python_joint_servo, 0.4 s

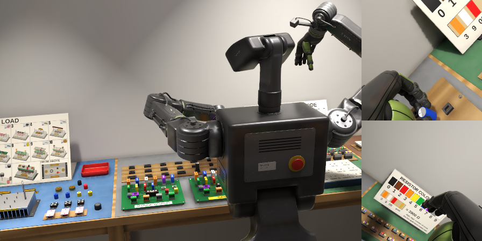R joints 133 57 -81 98 -85 103 -138, 424 -286 467, 0 1 -100, 100 0 0, 96, tips 15 -12 123, 21 106 124, 4 106 125, -13 107 122, -28 104 102. L joints 95 18 -109 88 56 -55 73, 579 6 87, 4 1 -100, -97 23 -4, 10, tips 15 -34 124, 23 -58 125, 6 -59 125, -9 -40 59, -21 -40 54. Torso joints 440. Base. Camera -997 371 753, 94 -11 -31, -13 -99 -5
right.servo_j([2.320, 0.994, -1.422, 1.713, -1.477, 1.794, -2.407])
right.gripper.move(0.096)
right.move_thumb(0.015, -0.012, 0.123)
right.move_index(0.021, 0.106, 0.124)
right.move_middle(0.004, 0.106, 0.125)
right.move_ring(-0.013, 0.107, 0.122)
right.move_little(-0.028, 0.104, 0.102)
left.servo_j([1.661, 0.313, -1.910, 1.531, 0.980, -0.959, 1.272])
left.gripper.move(0.010)
left.move_thumb(0.015, -0.034, 0.124)
left.move_index(0.023, -0.058, 0.125)
left.move_middle(0.006, -0.059, 0.125)
left.move_ring(-0.009, -0.040, 0.059)
left.move_little(-0.021, -0.040, 0.054)
torso.move(0.440)
base.move(0.000, 0.000, 0.000)

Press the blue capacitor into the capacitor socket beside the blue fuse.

right.servo_j([2.314, 1.004, -1.423, 1.724, -1.480, 1.786, -2.407])
left.servo_j([1.764, 0.541, -2.059, 1.644, 1.377, -0.546, 0.501])
left.gripper.move(0.000)
left.move_thumb(0.018, -0.055, 0.116)
left.move_index(0.022, -0.047, 0.121)
left.move_middle(0.006, -0.049, 0.120)
left.move_ring(-0.010, -0.041, 0.057)
left.move_little(-0.021, -0.040, 0.052)
torso.move(0.445)
